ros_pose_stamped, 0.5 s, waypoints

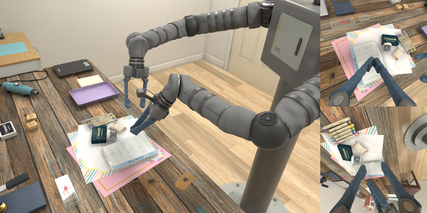R 664 -112 885, 11 39 -92, -96 -18 -19, 50. L 680 38 866, 61 -11 -78, -15 -99 1, 0. Camera 733 801 1496, -16 -81 -56, -98 18 2
right_pose: {position: {x: 0.6644, y: -0.1121, z: 0.8851}, orientation: {x: -0.764, y: 0.611, z: 0.079, w: 0.190}}
right_gripper: {position: 0.0495}
left_pose: {position: {x: 0.6804, y: 0.0375, z: 0.8657}, orientation: {x: 0.942, y: -0.071, z: 0.327, w: 0.032}}
left_gripper: {position: 0.0000}

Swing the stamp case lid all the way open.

right_pose: {position: {x: 0.6797, y: -0.1184, z: 0.8612}, orientation: {x: -0.792, y: 0.580, z: 0.067, w: 0.178}}
left_pose: {position: {x: 0.6635, y: 0.0322, z: 0.8488}, orientation: {x: 0.967, y: -0.086, z: 0.240, w: 0.022}}
